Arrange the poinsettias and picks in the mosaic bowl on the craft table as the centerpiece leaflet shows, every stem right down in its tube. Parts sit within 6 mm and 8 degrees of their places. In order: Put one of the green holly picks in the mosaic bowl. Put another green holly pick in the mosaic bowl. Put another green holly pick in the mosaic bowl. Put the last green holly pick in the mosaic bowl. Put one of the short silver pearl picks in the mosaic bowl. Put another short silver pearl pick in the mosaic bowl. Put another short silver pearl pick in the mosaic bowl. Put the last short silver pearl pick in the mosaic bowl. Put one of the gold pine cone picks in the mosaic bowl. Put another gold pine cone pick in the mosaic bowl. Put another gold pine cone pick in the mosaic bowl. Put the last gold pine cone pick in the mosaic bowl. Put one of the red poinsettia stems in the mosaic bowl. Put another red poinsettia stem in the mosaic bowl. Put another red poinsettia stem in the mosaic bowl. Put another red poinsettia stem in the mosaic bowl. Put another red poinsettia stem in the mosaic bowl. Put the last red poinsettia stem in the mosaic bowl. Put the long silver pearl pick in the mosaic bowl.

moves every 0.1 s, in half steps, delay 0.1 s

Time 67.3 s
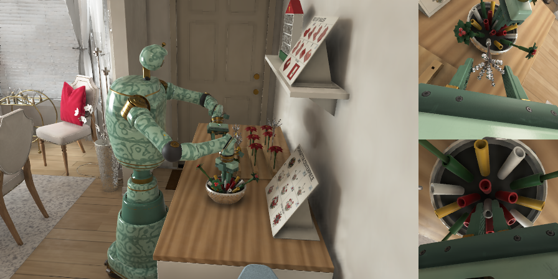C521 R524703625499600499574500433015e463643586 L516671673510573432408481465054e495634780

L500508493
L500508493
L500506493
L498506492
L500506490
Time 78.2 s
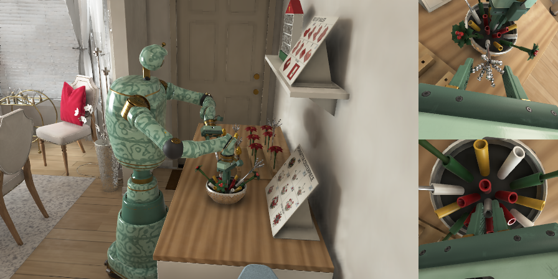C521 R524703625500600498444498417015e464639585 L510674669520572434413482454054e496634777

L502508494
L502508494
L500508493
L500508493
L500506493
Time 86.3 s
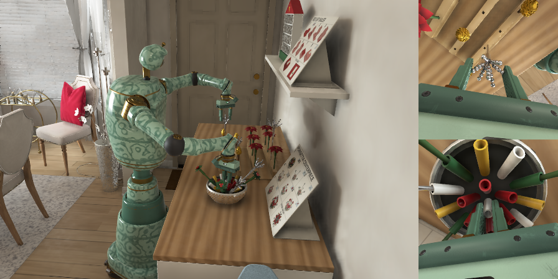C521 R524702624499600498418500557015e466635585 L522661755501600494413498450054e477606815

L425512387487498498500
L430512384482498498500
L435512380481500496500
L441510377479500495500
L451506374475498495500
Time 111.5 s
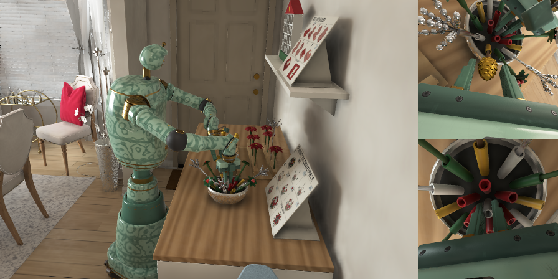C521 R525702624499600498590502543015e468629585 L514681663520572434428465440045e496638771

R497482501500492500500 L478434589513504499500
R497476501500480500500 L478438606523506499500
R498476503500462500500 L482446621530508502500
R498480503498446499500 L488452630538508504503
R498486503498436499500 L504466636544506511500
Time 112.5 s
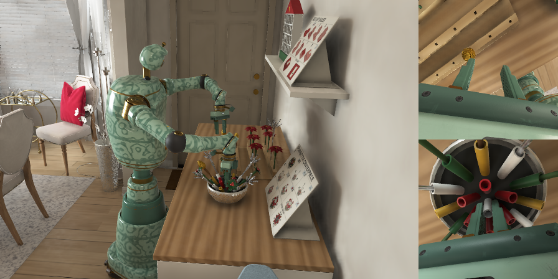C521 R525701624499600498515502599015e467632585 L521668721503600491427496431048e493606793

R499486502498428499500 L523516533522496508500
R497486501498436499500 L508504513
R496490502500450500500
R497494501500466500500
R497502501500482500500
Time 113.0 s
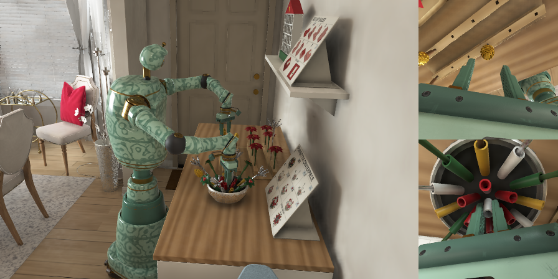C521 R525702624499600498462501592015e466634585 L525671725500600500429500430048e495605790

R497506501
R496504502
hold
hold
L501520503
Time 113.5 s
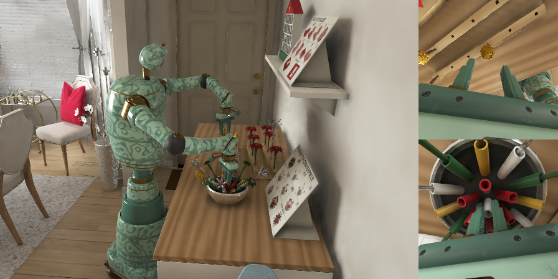C521 R526702624499600498459501591015e466634586 L525671725500600500429500430048e495605790

L501542503500498500500
L501558503
L499564502
L499566502
L499564502
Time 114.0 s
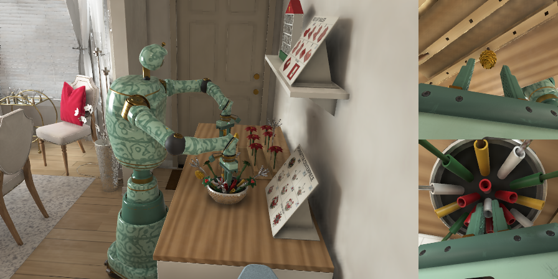C521 R526702624499600498459501591015e466634586 L525685725500600500429500429048e495614789

L499556502
L497542501500500500500
L497524501
hold
hold
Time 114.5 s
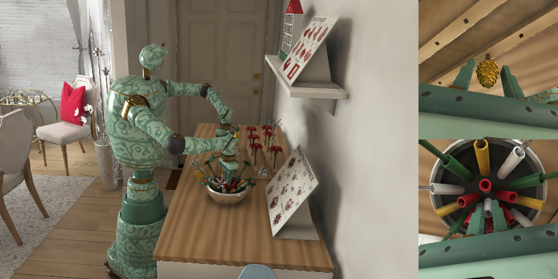C521 R526702624499600498459501591015e466634586 L525695726499600500429500429048e495620788

L500498500500500500481
hold
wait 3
L500498500500500500497
hold
hold
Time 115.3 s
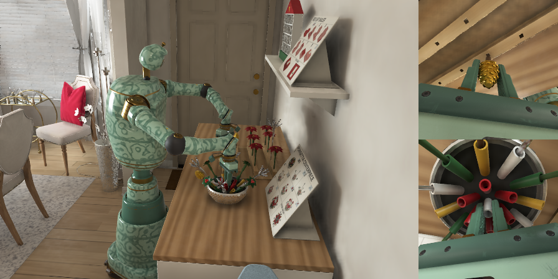C521 R526702624499600498460501591015e466634586 L525695725499600501429500429031e495620788

L499478502
L499458502
L499448502
L498444499
L500434500
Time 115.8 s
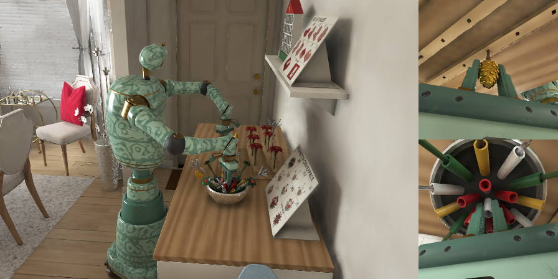C521 R526702624499600499460501591015e466634586 L525685725499600500429500429031e495614789

L497428498497500498500
L478448480486500481500
L459474454475500466500
L456494419462500467500
L463502387453502477500
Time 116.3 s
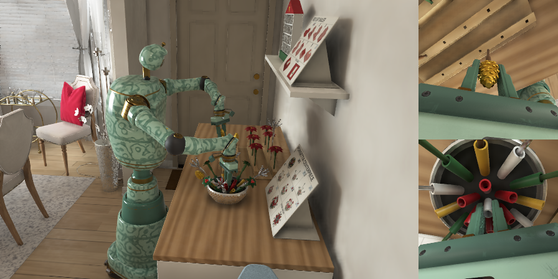C521 R526702624499600498460501591015e466634586 L518674716518597484430501429031e493611794

L476498369451502490500
L484490365450504499500
L488486366450504502500
L489488371452504503500
L495500380461504504500
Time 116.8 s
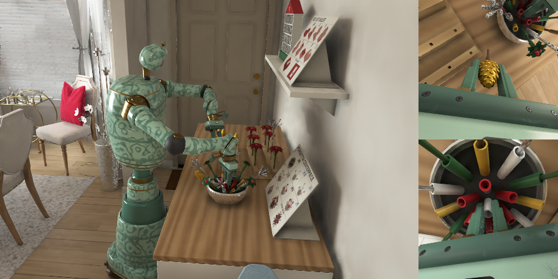C521 R526702624499600498460501591015e466634586 L514673682519581445428473436031e496625784

L503514397470504501500e506552441
L505526426483502500500e504538452
L506530453
L505520479
L502508494498500499500
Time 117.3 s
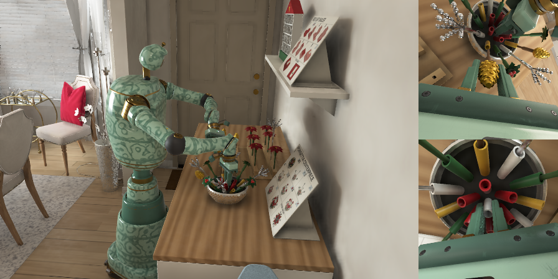C521 R526702624499600498460501591015e466634586 L515678665517573434428464441031e497634772

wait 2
L500500500
hold
L501504498500498500500
L499508497
L501510496
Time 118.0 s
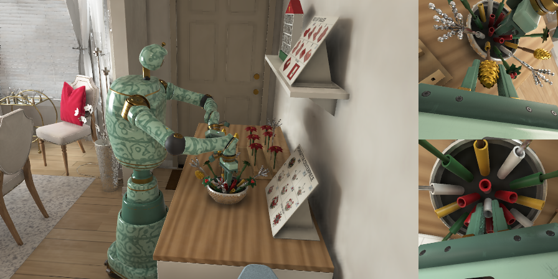C521 R526702624499600499460501591015e466634586 L515679664518573434428464441031e497635772

L502508494
L502508494501500498500
L500508493
L500508493
L502506494
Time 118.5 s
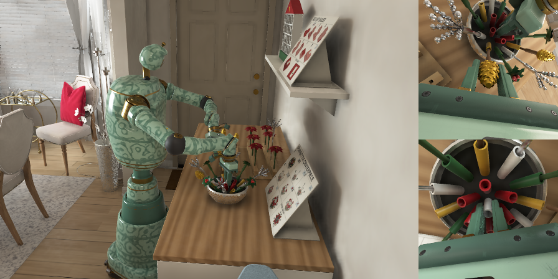C521 R526702624499600499460501591015e466634586 L515681662518573434428464441031e497636770

L502506494
L500508493
L501508491
L503508492
L502508494
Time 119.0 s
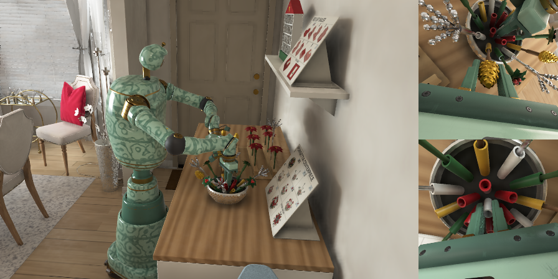C521 R526702624499600499460501591015e466634586 L516683660518573434428464441031e497638767

L500508493
L500506493
L502506494
L502506494
L500508493
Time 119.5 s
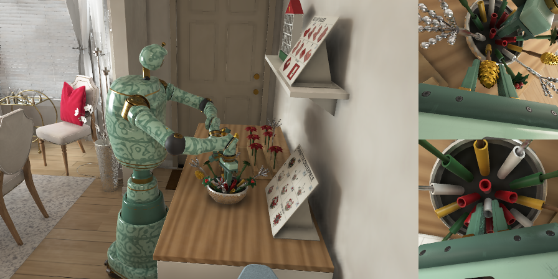C521 R526702624499600499460501591015e466634586 L517686658518573434428464441031e496639765

L500508493
L502508494
L502506494
L501506491
L501508491
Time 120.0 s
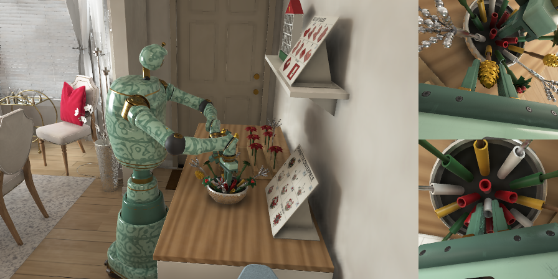C521 R526702624499600499460501591015e466634586 L517688656518573434428464441031e496640763

L502508494
R499488502500502500500 L499500502
hold
hold
hold
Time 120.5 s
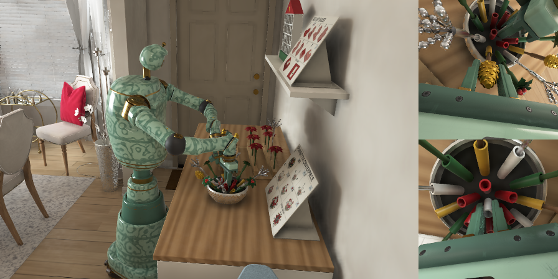C521 R526702624499600498460501592015e466634585 L518688656518573434428464441031e496640763

hold
hold
L497498501498500499514
hold
hold
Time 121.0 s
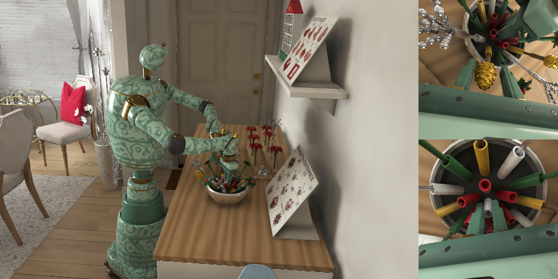C521 R526702624499600498460501592015e466634585 L517688656519573434428464441045e496641763

hold
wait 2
L495488511
L490470529
L485452550503500502500
L478440567509502508500
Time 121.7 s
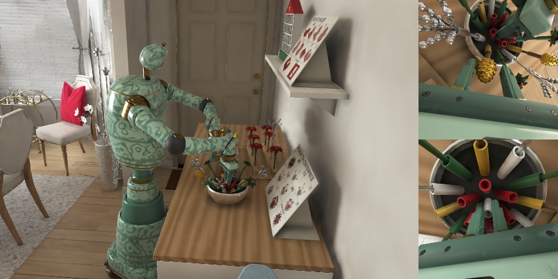C521 R526702624499600498460501592015e466634586 L516683661518573434428464440045e497637769

L473440586520508516500
L466448605534512528500
R497484501500494500500 L471460623540514530500
R497478501500484500500 L483472631537516523500
R499476502500466500500 L492480638533514515500
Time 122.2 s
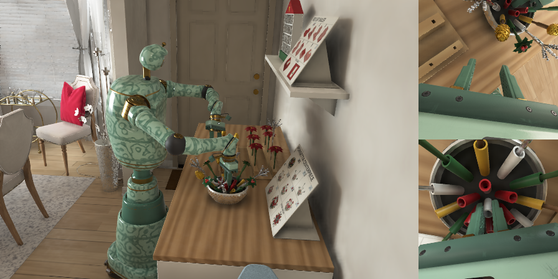C521 R525702624499600499455501589015e466634585 L510671689498589455429467438045e497618785

R499478502498448499500 L498486640529512510500
R499484502498434499500 L506492640525512505500
R497486501500426500500 L510496638523512501500
R497486501500424500500 L514498638522512500503
R497486501498424499500 L517500638520510499500
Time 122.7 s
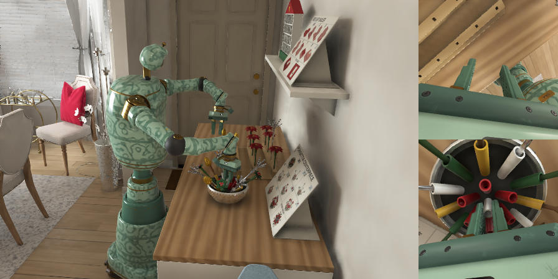C521 R526701624499600499412500547015e466635586 L513669725491597476423478440047e487611804

R497486501498424499500 L520500637518510495500
R499486502500422500500 L520502637519510494500
R497486501500426500500 L522504637517510492500
R496486502500432500500 L522506637515510493500
R497488501498444499500 L523506635515510493500
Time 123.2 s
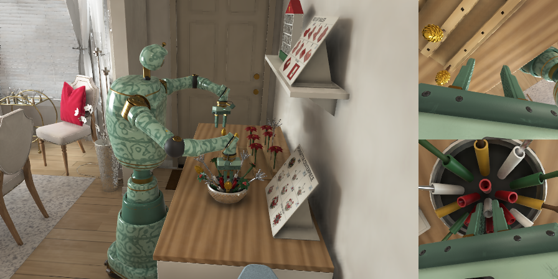C521 R526701624499600499402499478015e465637586 L519670760495599490417490445048e473611818

R499494502498460499500 L523506632516510491500
R499500502498478499500 L518504615515508493500
R497506501500492500500 L513502587512506494500
R496506499 L509502554508504496500
R496506499 L503502527
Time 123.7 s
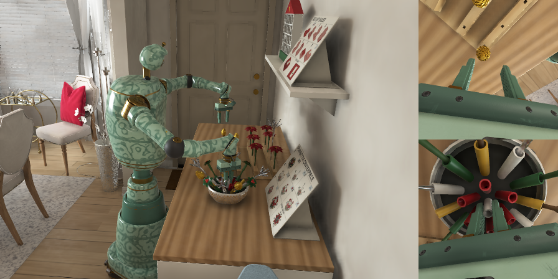C521 R526702624499600498409499459015e465639587 L524671785500600499413500450048e464612825

L501500506
hold
hold
L502518497500502500500
L506536495501502503500
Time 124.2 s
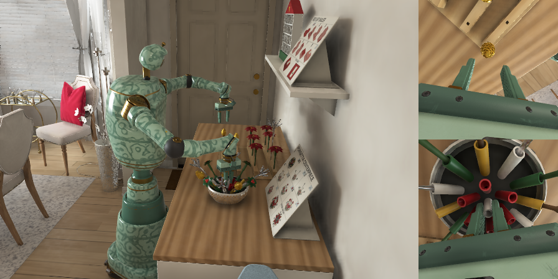C521 R526702624499600498409499459015e466639587 L525673786500600500413500451048e465613825

L506552495
L502560497
L498564499e505516496
L497562501
L500552500
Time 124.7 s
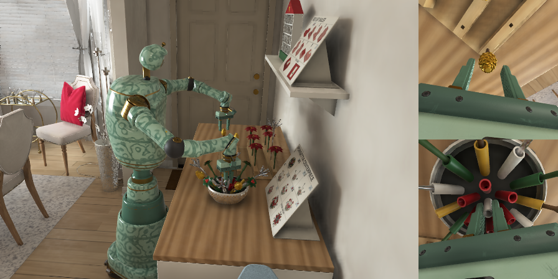C521 R526702624499600498409499459015e466639587 L526688785498600500413499451048e467617823

L500540500
L498520499
L497506501
hold
L500498500500500500481
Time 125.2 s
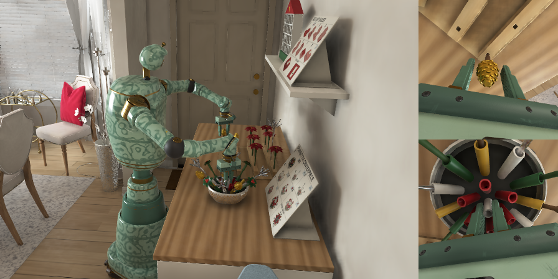C521 R526702624499600498409499459015e466639587 L525694785499600500413499451048e468620822

hold
hold
hold
hold
L498498499501500498497
hold
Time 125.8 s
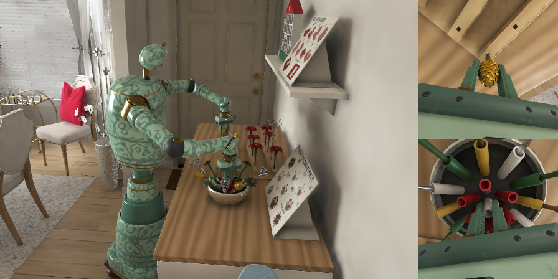C521 R526702624499600498409499459015e466639587 L526694785499600500413499451031e468620822

hold
hold
L500478500499500502500
L500458500
L500446500
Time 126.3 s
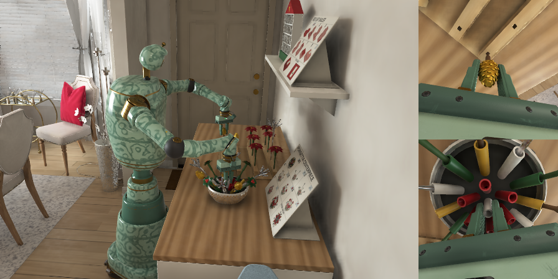C521 R526702624499600498409499459015e466639587 L526690785499600500413499451031e468618822

L500444500
L500432500
L498424492498502499500
L502440455495508489500
L504466413494512481500
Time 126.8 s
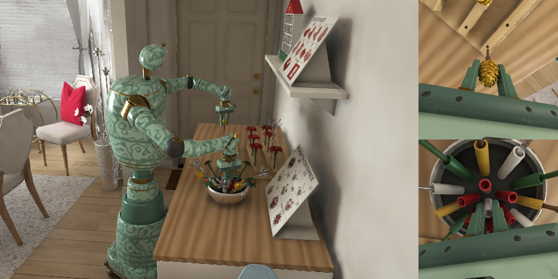C521 R526702624499600498409499459015e466639587 L526673781502600498412501453031e466613824

L503494386491516477500
L502512377488516475500e529508479
L498518372484516477500
L495514373485514480500
L492510371483512483500
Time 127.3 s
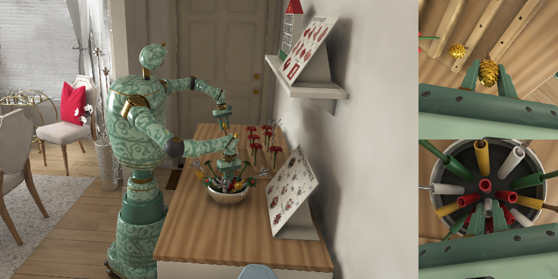C521 R526702624499600498409499459015e466639587 L526675750521597487408515464031e475615817

L489506368479510485500
L484502368475510490500
L483498369475510495500
L480494367472508498500
L479490369470506501500
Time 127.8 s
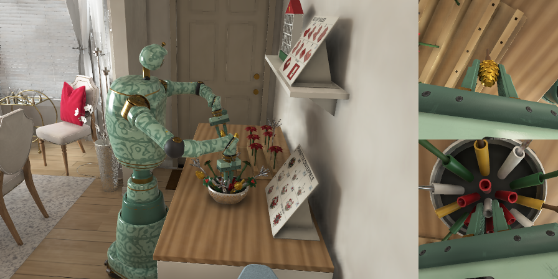C521 R526702624499600498409498459015e466639587 L522675716526590466406515468031e486622803

L476486369469506503500e536526437
L476486369468506505500e533526435
L474484368465506505500
L476486372467504506500
L482498381472504505500
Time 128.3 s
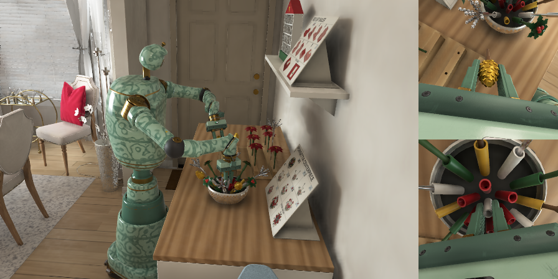C521 R526702624499600498409498459015e466639587 L516672682520578441405502470031e494629786

L490516398479504502500
L499528424487502501500
L504530452
L503520478
hold
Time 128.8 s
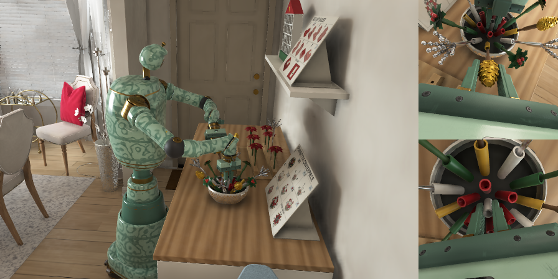C521 R526702624499600498409499459015e466639587 L515677665517573434404497472031e496638772

hold
L500500500
hold
L501504498
L502508497
L502510497498500499500
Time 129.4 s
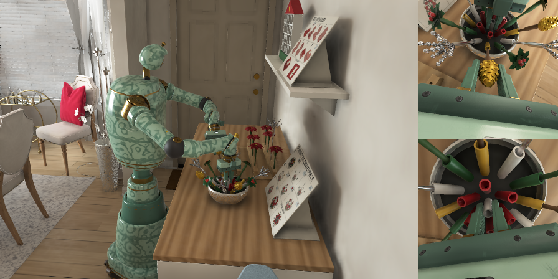C521 R526702624499600498409499459015e466639587 L515678664518572433404497472031e496638772

L502510494
L502508494
L501506491
L501506491
L501508491
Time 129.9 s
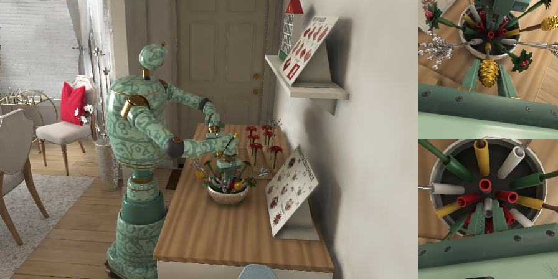C521 R526702624499600498409499459015e466639587 L516681662518572433404498472031e495640770

L502508494
L502508494
L500508493
L501508491
L501508491
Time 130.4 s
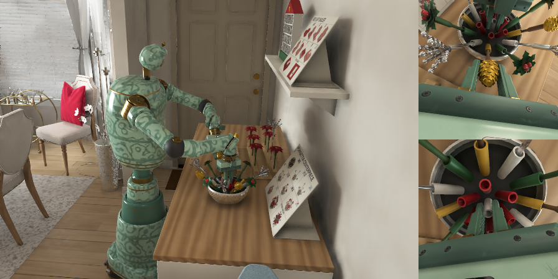C521 R526702624499600498409499459015e466639587 L517683660518572433404498472031e495641768

L500508493
L502508494
L503506492
L501506491
L500508493
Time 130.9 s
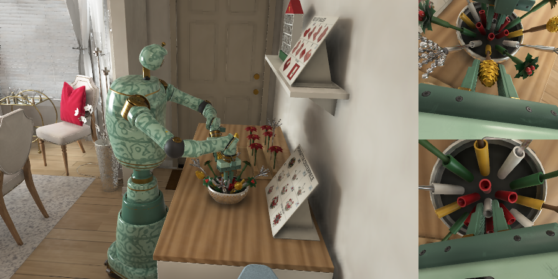C521 R526702624499600498409499459015e466639587 L517685658518572433404498472031e495643766

L500508493
L500508493
L501508491
L503508492
L503506492
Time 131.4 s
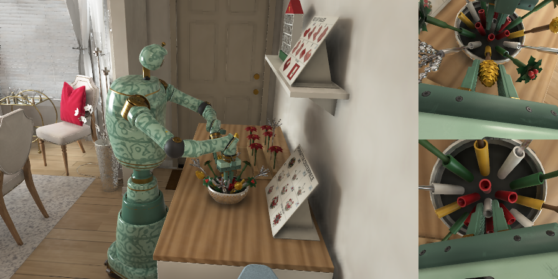C521 R526702624499600498409499459015e466639587 L518687656518572433404498472031e495644764

R500488500500504500500 L500500500
L497500501
hold
hold
hold
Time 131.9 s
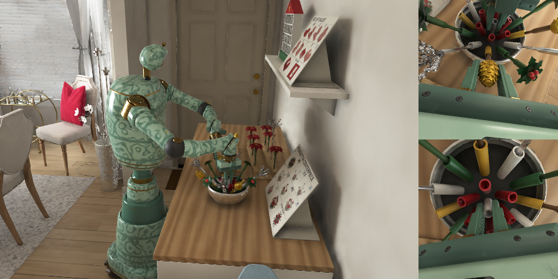C521 R526702624499600498408498461015e466639587 L518688656518572433404498472031e495644764

hold
L497498501500500500514
hold
hold
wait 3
L497496505
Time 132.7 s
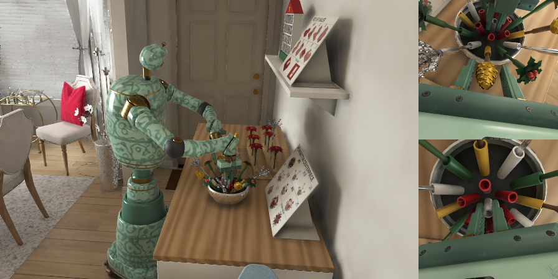C521 R526702624499600498408498461015e466638587 L518688656518572433404498472045e495644764

L492480519
L486460539
L479450563506504502500
R497486501500498500500 L470450582512512504500
R497482501500488500500 L461466602524524507500
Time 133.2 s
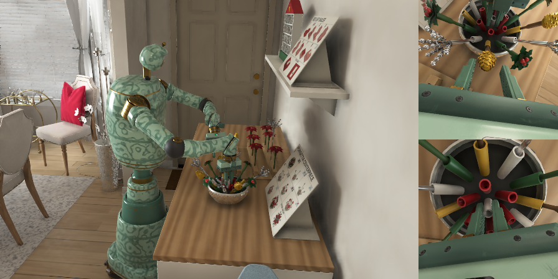C521 R526702624499600498408498460015e466638587 L514678668515575435403498475045e496637775

R496476502500476500500 L456486620538536509500
R498476503498458499500 L467494633540542508500
R499480502498442499500 L485494638537542506500
R499486502500430500500 L508494639534538504500
R499486502500424500500 L527492637532536500500
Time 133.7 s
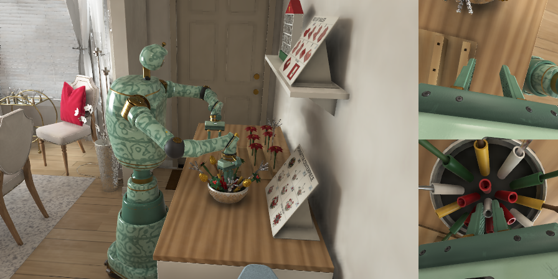C521 R526701624499600498434498425015e465639587 L509676702494592460400497508045e493622793

R497486501500422500500 L539490634528532498500
R497486501498422499500 L547490629525530495500
R497486501498422499500 L556490626523528494500
R497486501500422500500 L565488625523526491503
R497486501500428500500 L570488621521522490500
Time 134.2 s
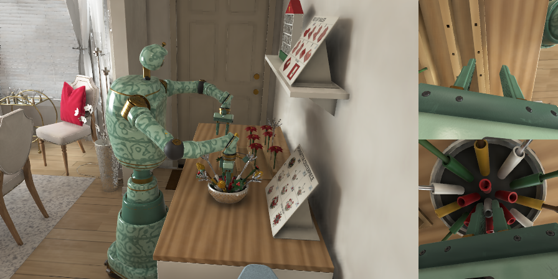C521 R526701624499600498502498400015e465641587 L523674734491598483406497533046e487616803

R499486502500436500500 L572486618520522489500
R496490502500452500500 L571486612518520488500
R497496501500468500500 L569488604517518490500
R497502501498486499500 L555490582514514490500
R497506501498496499500 L541492557510510492500
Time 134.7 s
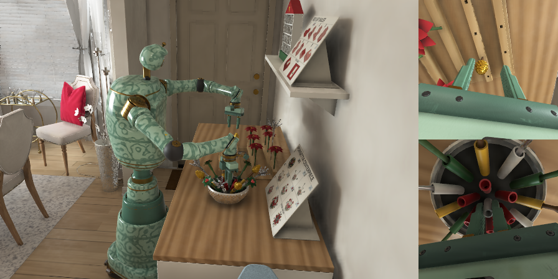C521 R526702624499600498541499409015e464643588 L542671761498600497413499549048e486615806

R497504501 L522496532
L508498513504502498500
hold
L500498500
L500502500
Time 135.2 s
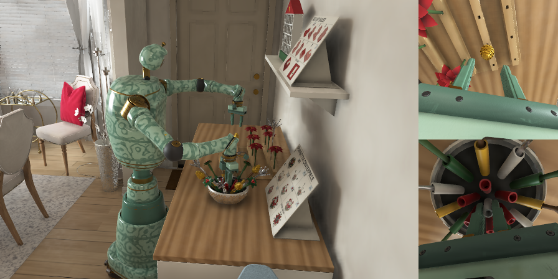C521 R526702624499600498541499409015e464643588 L545670765500600500414499551048e486614805

L502520501
L503538502
L503554502
L502562501
L500566500
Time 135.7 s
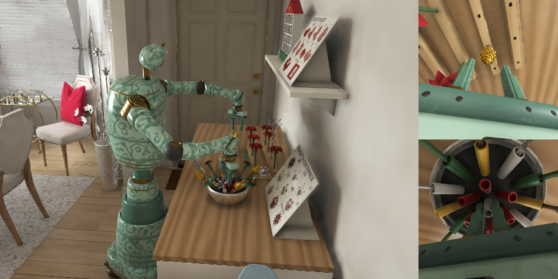C521 R526702624499600498541499409015e464643588 L546681765499600500414499551048e486620804

L500564500
L498556499
L497542501
L499522502
hold
